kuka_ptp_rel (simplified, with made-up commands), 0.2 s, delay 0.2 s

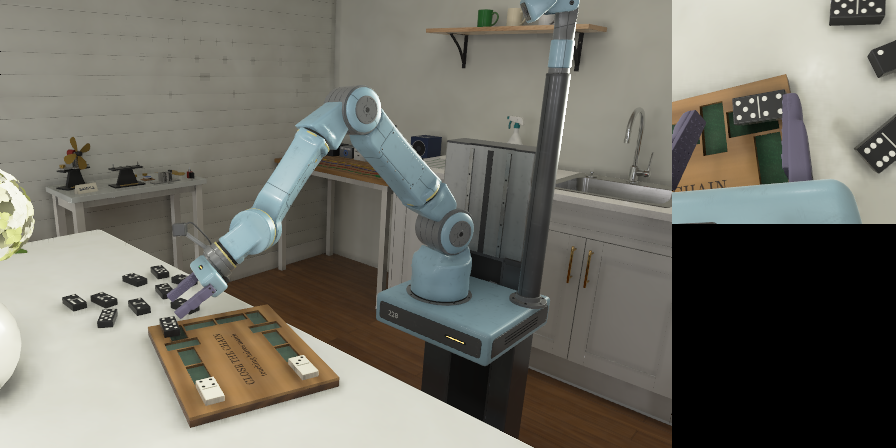R joints 17 39 9 101 45 -22 149, 724 -147 71, 77 -28 -57, -34 -94 -1, 68. Torso joints 517. Base. Camera 1201 719 488, -69 -67 -27, -70 72 3

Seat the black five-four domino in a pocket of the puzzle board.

PTP_REL {A1 0.55, A2 0.03, A3 0.73, A4 0.27, A5 -0.43, A6 -0.71, A7 0.74}
